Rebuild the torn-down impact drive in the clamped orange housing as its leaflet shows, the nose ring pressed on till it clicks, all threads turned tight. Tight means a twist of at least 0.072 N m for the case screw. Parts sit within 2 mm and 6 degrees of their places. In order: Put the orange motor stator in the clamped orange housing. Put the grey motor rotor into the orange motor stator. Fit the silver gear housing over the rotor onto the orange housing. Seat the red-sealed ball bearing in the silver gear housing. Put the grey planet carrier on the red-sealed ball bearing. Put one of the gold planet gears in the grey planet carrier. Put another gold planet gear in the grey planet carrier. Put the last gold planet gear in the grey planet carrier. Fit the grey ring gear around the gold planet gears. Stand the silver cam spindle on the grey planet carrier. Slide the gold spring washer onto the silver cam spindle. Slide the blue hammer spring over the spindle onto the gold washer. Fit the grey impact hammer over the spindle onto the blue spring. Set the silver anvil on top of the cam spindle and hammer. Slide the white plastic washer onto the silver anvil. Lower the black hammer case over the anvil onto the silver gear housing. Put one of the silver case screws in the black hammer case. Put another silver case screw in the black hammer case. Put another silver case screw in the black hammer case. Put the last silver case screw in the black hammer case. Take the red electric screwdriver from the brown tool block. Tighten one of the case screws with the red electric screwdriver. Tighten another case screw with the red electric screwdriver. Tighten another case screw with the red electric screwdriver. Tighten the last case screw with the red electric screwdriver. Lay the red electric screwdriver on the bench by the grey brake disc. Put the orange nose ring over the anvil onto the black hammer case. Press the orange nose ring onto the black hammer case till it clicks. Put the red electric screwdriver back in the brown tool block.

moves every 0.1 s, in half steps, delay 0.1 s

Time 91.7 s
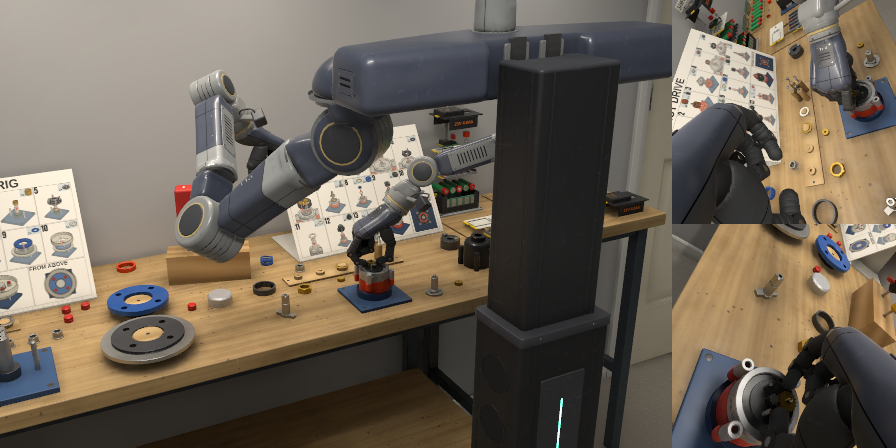C520 R514664626497600499401497483011t518528606i518564608m506545565r490542558l478541552e615590633 L464613615500600500426500432016t517475606i517431607m506456575r490460566l479461559e445607539

Rm500499507r500499506l500499502
Rm500500505l500500502
Rr500499505
Rr500500502l501500502
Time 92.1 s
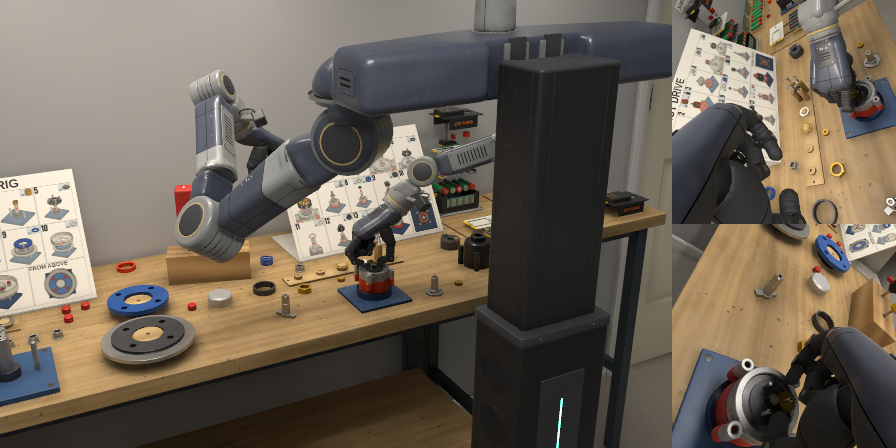C520 R514664626497600499401497483016t517525607i517569608m506543573r490541564l478539556e615590633 L464613615500600500426500432016t517475606i517431607m506456575r490460566l479461559e445607539

Rm500500501r500500502
R502498499l501500502
R502496499
R502492499l500500502
R501486497
